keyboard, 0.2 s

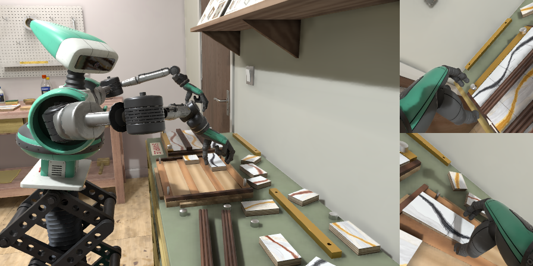R 56 397 1121, 0 100 1, 98 0 21, 62, tips 15 8 124, 24 85 126, 6 85 125, -10 40 59, -22 39 53. L -26 294 1626, 0 100 -1, -100 0 10, 64, tips 15 -7 124, 24 -87 126, 6 -86 125, -10 -40 66, -21 -39 60. Base. Camera 463, 0 25 97, 100 2 0

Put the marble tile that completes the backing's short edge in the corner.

R> d24 r14 s2 k1 q2 ring 0 1 4 little 0 0 2
